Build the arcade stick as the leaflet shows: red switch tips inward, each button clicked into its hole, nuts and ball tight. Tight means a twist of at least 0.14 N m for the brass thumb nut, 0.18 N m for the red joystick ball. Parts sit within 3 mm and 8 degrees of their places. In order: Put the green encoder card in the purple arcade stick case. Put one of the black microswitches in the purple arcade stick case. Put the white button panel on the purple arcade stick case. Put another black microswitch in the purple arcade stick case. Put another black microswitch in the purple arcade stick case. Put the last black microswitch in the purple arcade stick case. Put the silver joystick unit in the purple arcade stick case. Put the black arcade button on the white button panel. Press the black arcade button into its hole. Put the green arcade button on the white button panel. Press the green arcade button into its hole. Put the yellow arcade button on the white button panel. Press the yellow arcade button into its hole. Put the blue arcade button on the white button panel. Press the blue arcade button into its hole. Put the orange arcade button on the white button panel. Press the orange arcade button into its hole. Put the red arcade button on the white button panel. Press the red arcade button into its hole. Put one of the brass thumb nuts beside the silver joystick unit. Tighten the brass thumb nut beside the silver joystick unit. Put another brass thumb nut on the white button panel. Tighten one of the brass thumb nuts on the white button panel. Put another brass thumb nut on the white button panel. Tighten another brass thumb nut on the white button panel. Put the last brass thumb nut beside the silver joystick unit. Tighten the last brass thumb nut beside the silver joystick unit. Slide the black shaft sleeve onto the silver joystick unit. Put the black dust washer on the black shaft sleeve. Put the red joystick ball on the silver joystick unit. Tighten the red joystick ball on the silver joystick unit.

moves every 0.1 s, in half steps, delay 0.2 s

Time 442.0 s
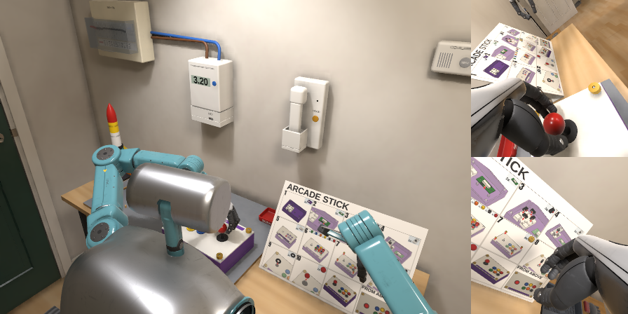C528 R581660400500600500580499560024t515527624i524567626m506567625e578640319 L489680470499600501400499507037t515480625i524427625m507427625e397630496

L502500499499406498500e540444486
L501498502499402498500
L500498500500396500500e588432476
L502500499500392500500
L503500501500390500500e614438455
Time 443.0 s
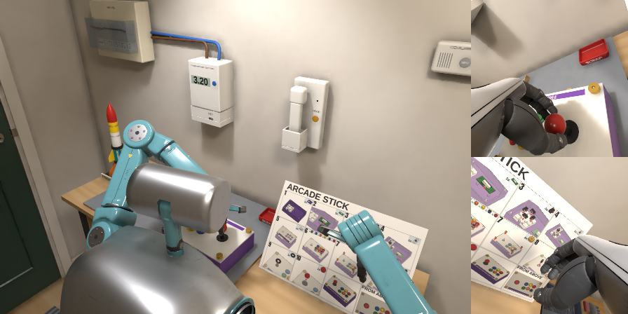C528 R581660400501600500580499560024t515527624i524567626m506567625e578640319 L489679470500600500522500402030t515476625i524431625m507430625e436604480

Lt501494499i500501500m500501500
L497500499500510500500t502485497i499504499m499502499
L500500500500550500500t502481495i499508498m499504498
L500500500498590501500t501487497i499506498
L500500500498608501500i499507498m500506498e406528545
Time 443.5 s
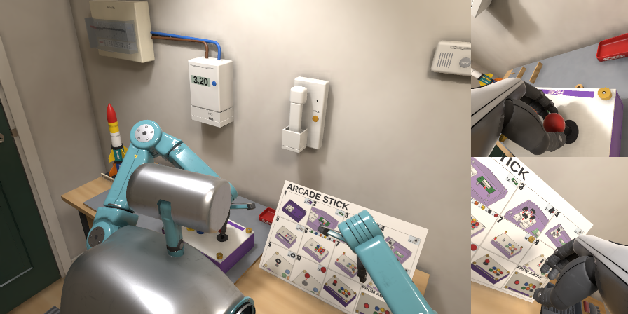C528 R581660400500600501580499560024t515527624i524567626m506567625e578640319 L489679470500600500510500401027t516473624i524432625m506431625e435605481

L500500500500610500500t500486497i499508498
L499500498500610500500t500484496i499509498m500507498
L500500500500608500500t500482495i499510498e391564536
L498500501498602501500m500508498
L498500501498598501500
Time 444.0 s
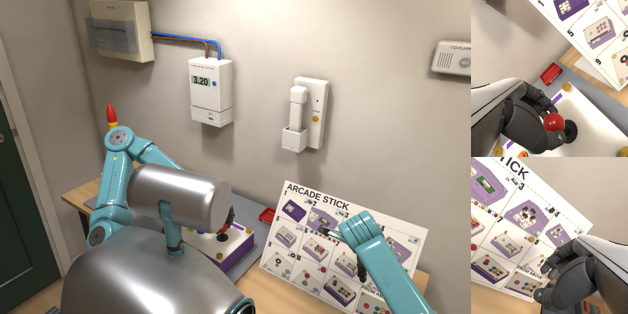C528 R581660400500600501580499560024t515527624i524567626m506567625e578640319 L489680470499600501416500446026t516473624i524432625m506432625e408617492

L501500502497594499500
L501500502497590499500
L501500502498588501500
L500502500498588501500
L500502500498592501500
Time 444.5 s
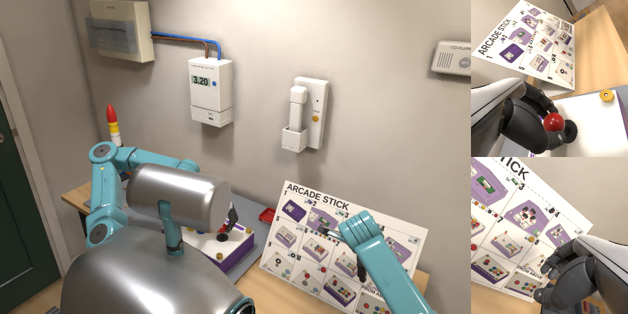C528 R581660400500600501580499560024t515527624i524567626m506567625e578640319 L489679470500600501404500527026t516473624i524432625m506432625e397631496

L500502500499600503500
L502502499499606503500e578522517
L502500499498610501500
L500500500498610501500
L500502500501610502500e602508498
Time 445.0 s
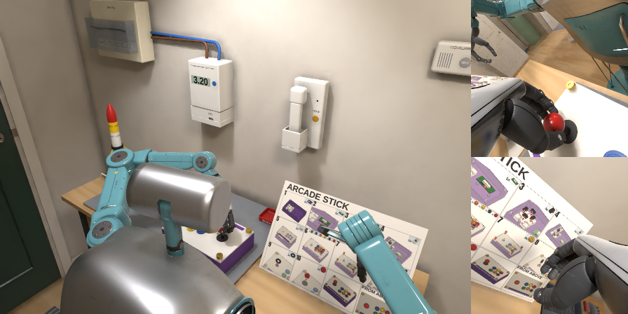C528 R581660400501600500580499560024t515527624i524567626m506567625e578640319 L489679470500600500457500590026t515473624i524432625m506432625e412639501

L501502497501610502500
L501500497501610502500e602500483
L500500500501606502500t500486496i499507498m500506498
L499500498503570501500t500494499i500503499m500502499
L499500498503528501500t500501500i500499500m500499500
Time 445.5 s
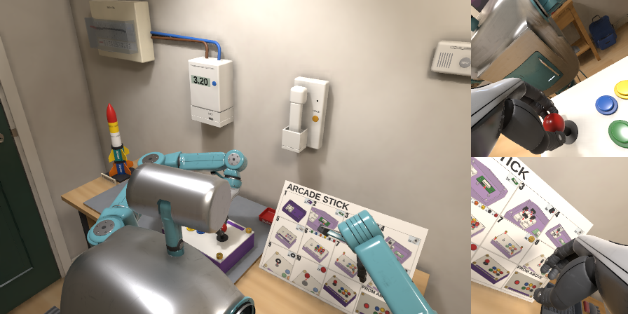C528 R581660400500600500580499560024t515527624i524567626m506567625e578640319 L489680470501600499553501585026t515474624i524433625m506432625e437641498

Li500498500m500498500
Lt500501500i500498500m500498500
Lt500501500i500497500m500497500
Lt500503500i500496500m500496500
Li500497500m500498500
Lm500499500
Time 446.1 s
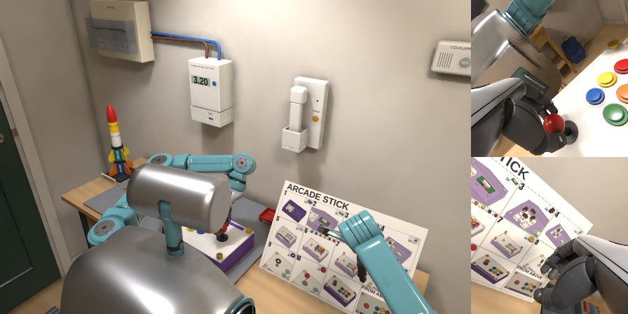C528 R581660400500600501580499560024t515527624i524567626m506567625e578640319 L489680470500600500563500578032t515477625i524429625m506429625e440641497

L500500500500494500500
L500500500500460500500e468490508
L500500500500418500500
L500500500500396500500
L500500500500390500500e404498515
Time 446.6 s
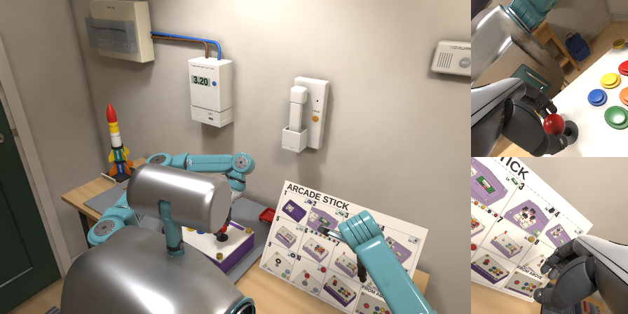C528 R581660400500600501580499560024t515527624i524567626m506567625e578640319 L489680470500600501537499593036t515479625i524427625m506428625e433640499

L500500500499388498500
L500498500499388498500e394486499
L498500501499390498500
L500500500499390498500
L500498500499396498500e429470479
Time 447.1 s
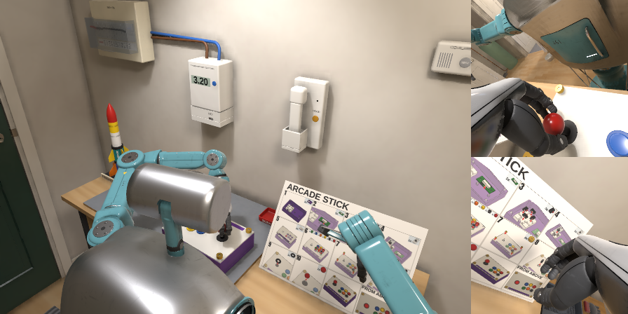C528 R581660400500600501580499560024t515527624i524567626m506567625e578640319 L489680470499600501449499586037t515479625i524427625m506428625e408638500

L499498498499404498500e445454476
L499498498501408497500
L499500498501410497500
L502500499499412498500e508452483
L502498499499410498500
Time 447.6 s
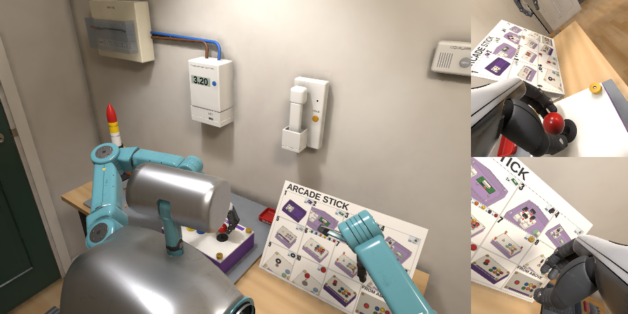C528 R581660400500600501580499560024t515527624i524567626m506567625e578640319 L489680470499600501401499512037t515479625i524427625m506428625e396628495

L502498499499406498500
L500498500499398498500
L500500500500394500500
L502500499500390500500
L503500501500388500500t500498500i500501500m500501500e614448455
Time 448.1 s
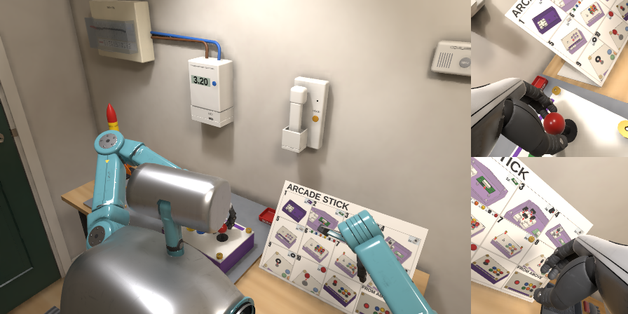C528 R581660400501600500580499560024t515527624i524567626m506567625e578640319 L489680470500600500427500431037t515479625i524427625m506428625e412613490

L500500500500390500500t500494500i500505500m500504500
L499500498501392502500
L501500497501422502500t500499500i500505500m500504500
L502500499500464500500t501501500i500505500m500504500
L500500500500490500500t502496499i499501500m501500500
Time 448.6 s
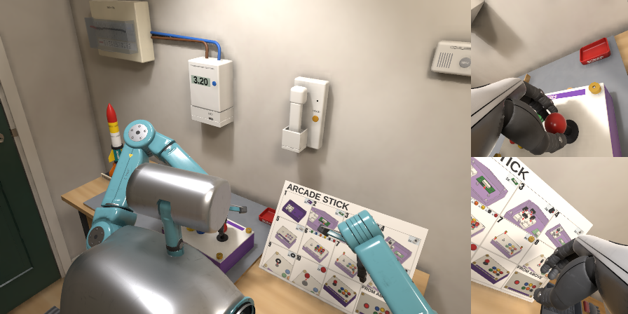C528 R581660400501600500580499560024t515527624i524567626m506567625e578640319 L489679470500600500521500402030t513476625i524431625m506432625e437605480

L500502500500500500500t503487497i499502499m500502499
L502502499498534501500t503481495i499505498m500505498e476498506
L500500500498576501500t503480495i499508498m499507498
L499500503500602500500i499509498m500507498
L500500500500610500500e397536549
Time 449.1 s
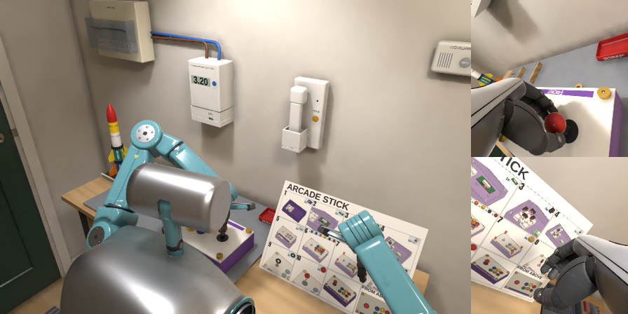C528 R581660400500600501580499560024t515527624i524567626m506567625e578640319 L489680470500600500509500400026t514474624i524432625m506433625e432605482

L502500499500612500500
L500500500498610501500t501483495
L498502501498606501500e395566530
L500502500499600498500
L499500498499596498500
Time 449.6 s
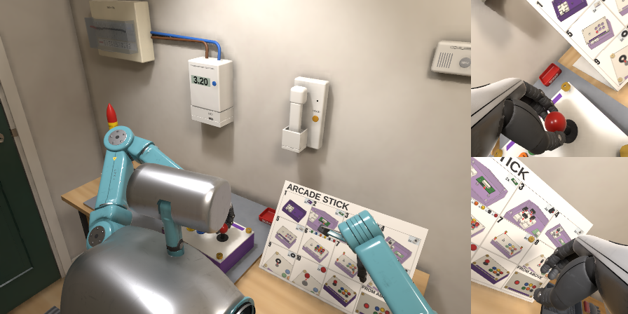C528 R581660400500600501580499560024t515527624i524567626m506567625e578640319 L489680470499600500415499447026t515473624i524431625m506433625e405619493

L500502500498592501500
L500502500498588501500
L499502498500590500500
L497502499500592500500
L497502499500596500500
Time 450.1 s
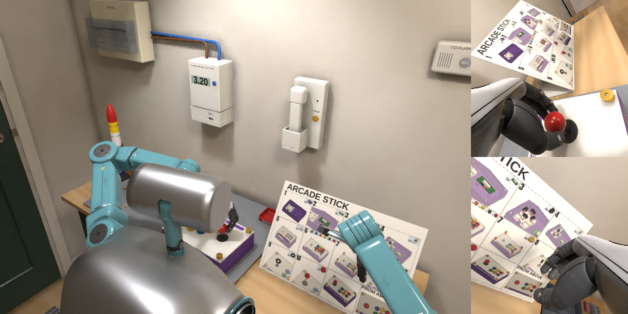C528 R581660400500600501580499560024t515527624i524567626m506567625e578640319 L489680470500600500402500520026t514472624i524431626m506433625e397632497

L499502498501604502500
L499502498501610502500e582522516
L498502496501612502500
L497502497501612502500e601506500
L497502499501612502500
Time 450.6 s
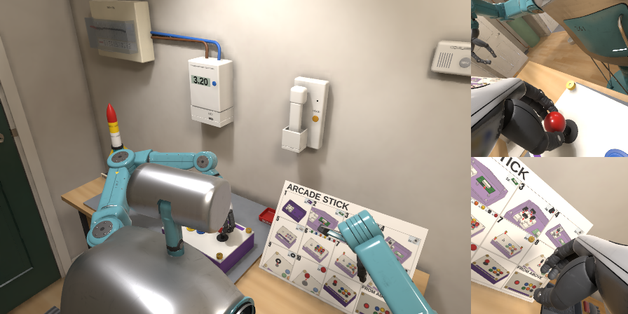C528 R581660400501600500580499560024t515527624i524567626m506567625e578640319 L489679470501600500458500591026t513473624i524431625m506433625e415640501

L497502499503612501500
L499502498503610501500e594500480
L499502498503586503500t501491498i499505499m500504499
L498502501503544503500t499500500i499500500m500499500
L498502501t499501500i500499500
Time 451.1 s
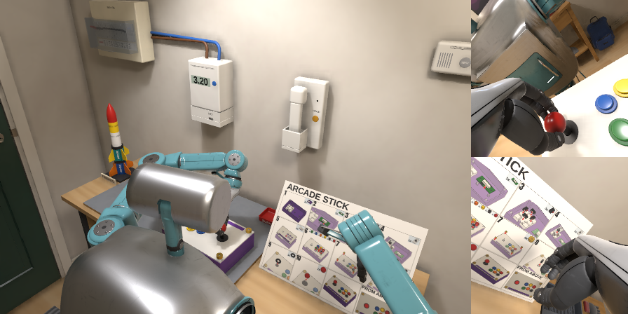C528 R581660400501600500580499560024t515527624i524567626m506567625e578640319 L489680470501600498554501584026t514473624i524432625m506433625e438641498

L498500501t500501500i500498500m500498500
Lt500501500i500497500m500497500
Lt500502500i500497500m500497500
Li500497500m500497500
hold
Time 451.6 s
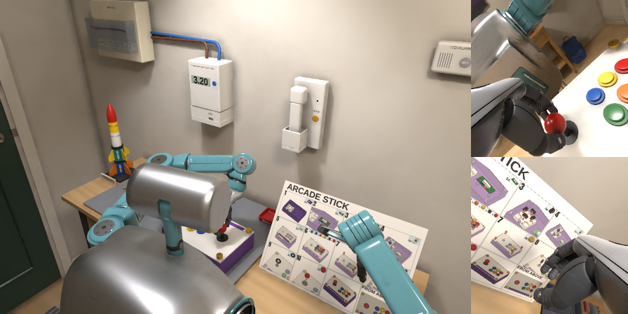C528 R581660400500600501580499560024t515527624i524567626m506567625e578640319 L489680470500600499563500578032t513477624i524429625m506431625e440641497

hold
hold
L500500500502456499500t501501500m500499500
L500500500502410499500t502501500e429496519
L498500501499390498500
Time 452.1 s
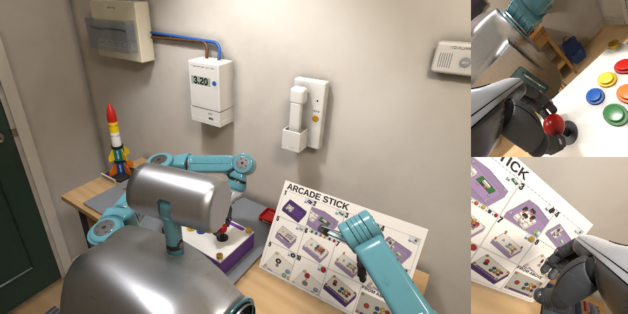C528 R581660400500600501580499560024t515527624i524567626m506567625e578640319 L489680470500600501545499589036t513478624i524427625m506428625e437641498

L498500501499388498500e401494514
L500500500497390499500
L500500500499390498500e403486498
L500500500499388498500
L500498500499390498500
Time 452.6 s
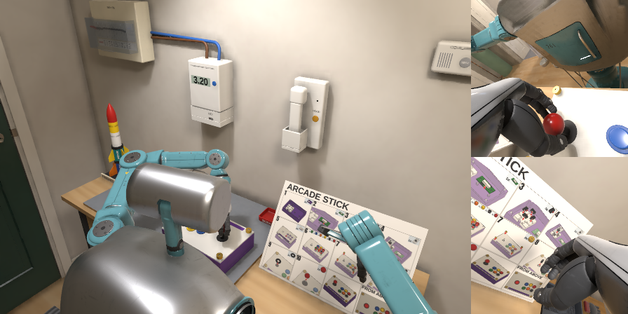C528 R581660400500600501580499560024t515527624i524567626m506567625e578640319 L489680470499600501447499585037t515479624i524427625m506427625e412639501

L500498500499398498500e431466478
L500500500499404498500
L499500498499408498500e470452476
L499498498499412498500
L499498498499412498500
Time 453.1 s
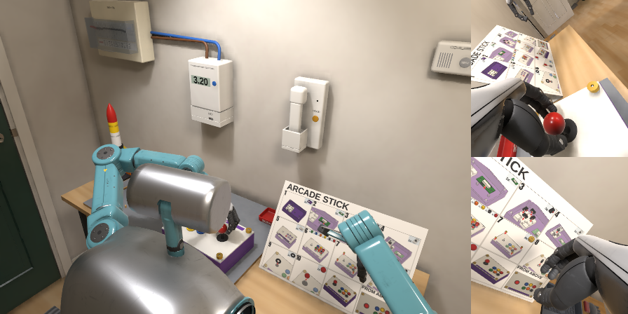C528 R581660400500600501580499560024t515527624i524567626m506567625e578640319 L489680470499600500402499518037t515479624i524427625m506427625e397629495

L502500499499408498500
L503500501499404498500
L502498499500398500500
L502498499500394500500
L502500499502390499500e614436460
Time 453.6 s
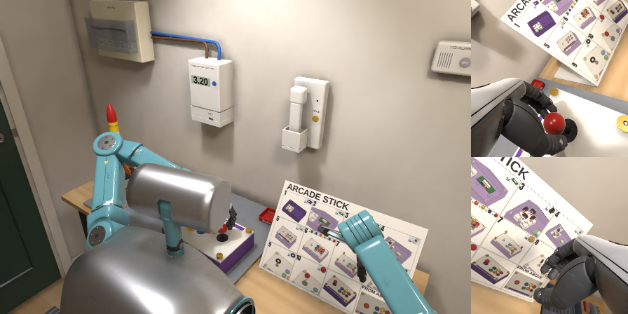C528 R581660400501600500580499560024t515527624i524567626m506567625e578640319 L489680470500600499422499437037t515479624i524427625m506427625e408616491

L500500500502388499500t500499500i500502500m500501500
L500500500501388502500t500495500i500505500m500504500e605460450
L500500500501392502500i500505500
L500500500500426500500t500501500i500505500m500504500
L499502498500468500500i500505500m500504500
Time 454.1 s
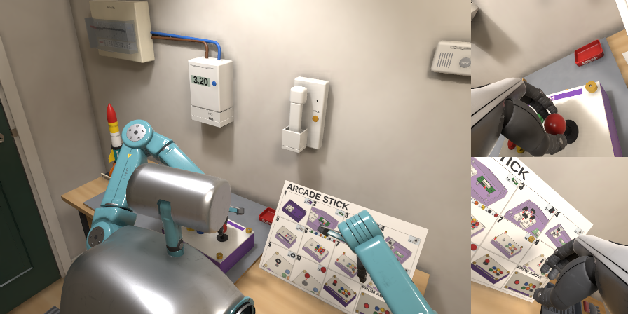C528 R581660400501600500580499560024t515527624i524567626m506567625e578640319 L489680470500600500512500401031t514476624i524431626m506430625e435604480

Lt501500500i500501500m500502500
L499500498498504501500t501492499i499503499
L502500499498538501500t501488498i499504499m500502499
L500500500500580500500t501488497i499506498m500504498e439510530
L500500500500604500500t501488497i499507498m500505498
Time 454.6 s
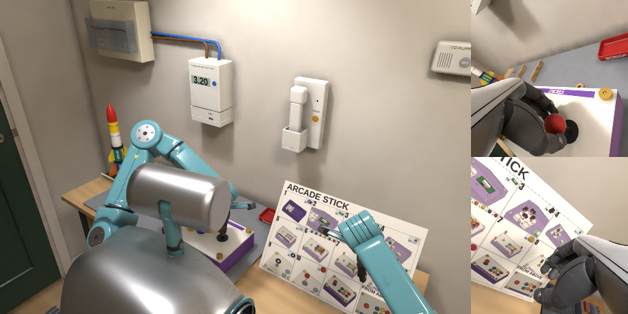C528 R581660400500600501580499560024t515527624i524567626m506567625e578640319 L489680470500600500507500400028t515475624i524433626m506433625e436605480

L500500500500610500500t501487497i499508498m500505498e398536546
L500500500500610500500t500485497i499509498m500506498
L499500498500610500500t500484496i499510498m500507498
L498500501498606501500i499510497e397568529
L498500501498600501500
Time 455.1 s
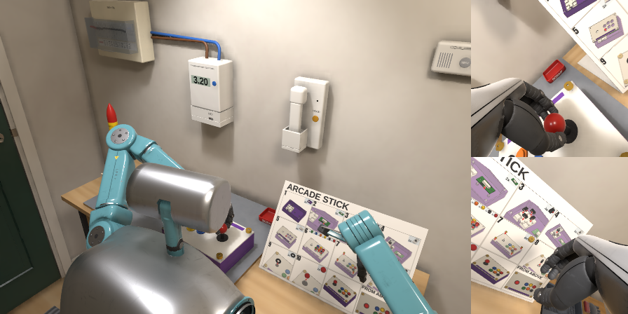C528 R581660400500600501580499560024t515527624i524567626m506567625e578640319 L489680470499600501425500434026t515474624i524433626m506433625e410616492

L500500500497594499500i498510497
L500500500497590499500
L500500500498588501500
L500500500500590500500
L500502500500592500500
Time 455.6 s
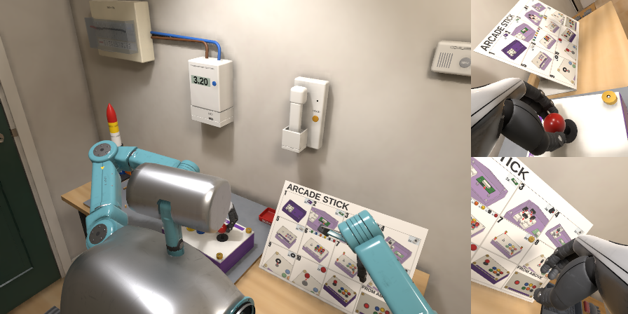C528 R581660400500600501580499560024t515527624i524567626m506567625e578640319 L489680470499600500401499514026t515474624i524433625m506433625e397630496

L500502500500596500500
L500500500500604500500
L500500500500610500500e584522515
L500502500500610500500
L500500500501610502500e603506500
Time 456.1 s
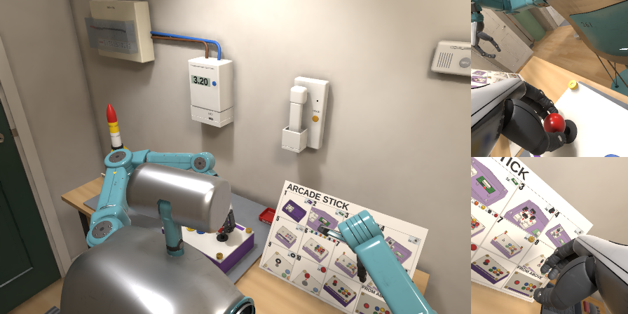C528 R581660400501600500580499560024t515527624i524567626m506567625e578640319 L489680470500600500451500587026t515474624i524433625m506434625e410639501

L500500500501610502500
L500502500503610501500e596500485
L500500500503610501500i499509498
L500500500503582501500t500493499i499504499m500503499
L502500499503540501500t500501500i499500500m500499500
